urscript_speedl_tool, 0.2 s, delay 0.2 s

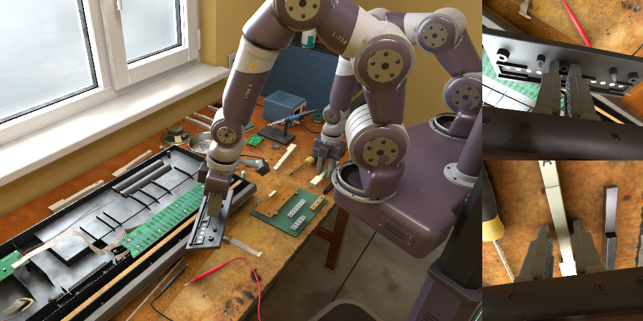R 312 775 1070, 1 100 0, 79 -1 -61, 27. L -40 605 676, -13 99 2, -14 0 -99, 11. Base. Camera 1553, 2 57 82, 100 -4 0

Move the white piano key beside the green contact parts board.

speedl(in_tool([0.000, 0.000, 0.000, 0.00, 0.00, 0.00]), a=5) # right
rq_move(255) # right
speedl(in_tool([0.000, 0.000, 0.000, 0.00, 0.00, 0.00]), a=5) # left
rq_move(254) # left
set_base([0.000, 0.000, 0.00])
